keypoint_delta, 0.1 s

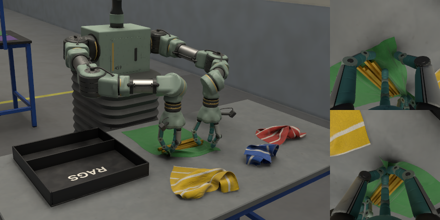R 47 615 1287, 1 100 -2, -59 2 80, 2, tips 0 -3 147, 8 8 147, -11 6 143. L 190 624 1381, 0 100 0, 59 0 -81, 47, tips 0 31 147, 27 -16 147, -27 -16 146. Base. Camera 655, 1 34 94, 100 -4 0

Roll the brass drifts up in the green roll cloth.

R500500500514499481486500519t500526482i469479473m523487484 L500510499504500497498500504t500500500i501500500m499500500 B500500500
